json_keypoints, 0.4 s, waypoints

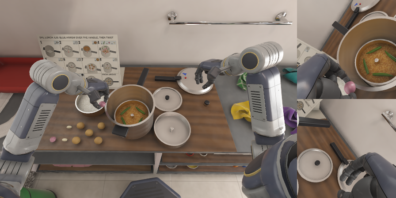R 458 -284 254, 0 0 -100, 97 26 0, 15, tips 15 31 125, 24 62 125, 6 62 126, -10 41 66, -21 39 60. L 449 124 215, -10 8 -99, -79 60 13, 12, tips 15 -27 124, 15 -64 126, 6 -44 64, -10 -42 58, -22 -41 52. Base. Head -8 54. Camera 105 -11 693, 57 -9 -82, -15 -99 0
{"right": {"points": [457.8, -283.4, 374.4, 440.4, -288.2, 254.4, 474.7, -279.1, 254.3], "thumb": [14.8, 31.3, 124.7], "index": [23.6, 61.7, 125.3], "middle": [5.7, 62.0, 125.6], "ring": [-9.9, 40.6, 65.9], "little": [-21.0, 39.0, 59.6]}, "left": {"points": [460.9, 114.6, 334.5, 436.8, 134.1, 217.5, 462.0, 114.8, 213.5], "thumb": [15.1, -27.3, 124.3], "index": [15.5, -64.0, 125.6], "middle": [6.3, -44.4, 64.2], "ring": [-10.3, -41.7, 57.5], "little": [-21.8, -41.4, 52.1]}, "base": [0.0, 0.0, 0.000], "head": [-0.148, 0.951]}

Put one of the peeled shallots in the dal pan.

{"right": {"points": [457.7, -283.9, 374.3, 440.5, -288.7, 254.4, 474.7, -279.6, 254.3], "thumb": [14.9, 31.1, 124.7], "index": [23.6, 61.6, 125.3], "middle": [5.7, 61.3, 125.6], "ring": [-10.0, 40.6, 65.1], "little": [-21.5, 39.3, 59.3]}, "left": {"points": [452.7, 29.5, 288.2, 434.8, 53.0, 171.5, 446.9, 37.5, 168.2], "thumb": [16.0, -35.9, 122.4], "index": [16.5, -56.0, 123.7], "middle": [6.3, -44.5, 64.2], "ring": [-10.5, -41.9, 57.4], "little": [-21.4, -41.4, 52.0]}, "head": [-0.146, 0.951]}
